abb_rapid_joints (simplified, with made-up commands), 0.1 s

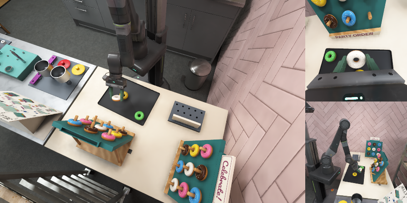R joints -32 35 131 3 -26 11, 426 144 98, 56 32 -77, 34 -93 -14, 57. Torso joints 531. Base. Camera 597 552 888, -32 -26 -91, -60 80 -1
MoveAbsJ [-31.7,35.2,130.7,2.9,-25.9,11.2], v10, fine, tool0;
g_MoveTo 56.8;
Set_torso [530.7];
Set_base [0.0,0.0,0.0];

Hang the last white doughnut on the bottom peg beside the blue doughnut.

MoveAbsJ [-30.0,38.8,130.0,6.7,-37.6,6.1], v200, fine, tool0;
g_MoveTo 53.1;
